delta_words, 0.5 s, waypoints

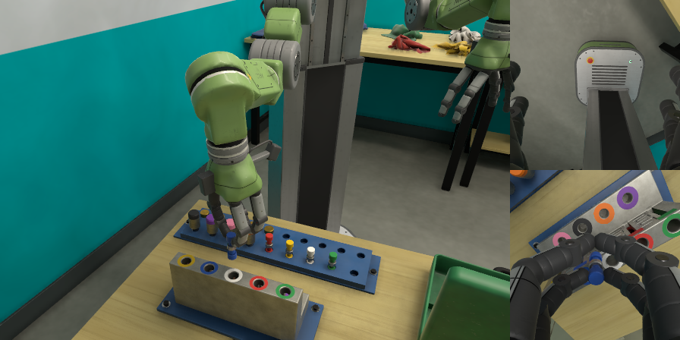R -28 416 498, 8 100 5, 59 0 -81, 0, tips 18 -6 146, 18 7 146, -18 15 146, -18 -13 147. L 476 312 773, 0 100 0, -92 0 -39, 126, tips 18 74 147, 18 -74 147, -18 -74 147, -18 74 147. Base. Camera 595, 0 51 86, 100 1 0

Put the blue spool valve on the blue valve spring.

R left 40 down 8 near 11 tipaway 0t500502499i500497498m500495498r500506498 L right 0 B500500500
